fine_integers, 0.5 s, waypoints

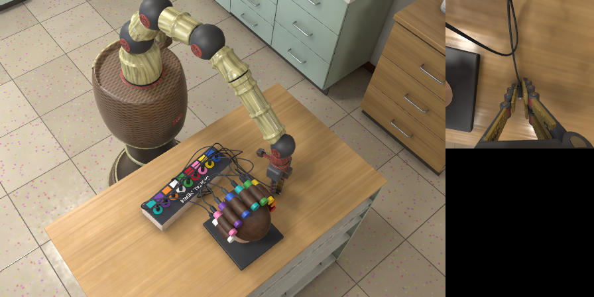R 727 -66 871, 2 0 -100, 0 100 0, 12. Base. Camera 1041 -910 2437, -31 46 -83, 81 58 2
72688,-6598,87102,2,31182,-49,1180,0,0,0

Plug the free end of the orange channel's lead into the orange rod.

73508,-5764,106749,1166,31387,-7051,12,4,7,1
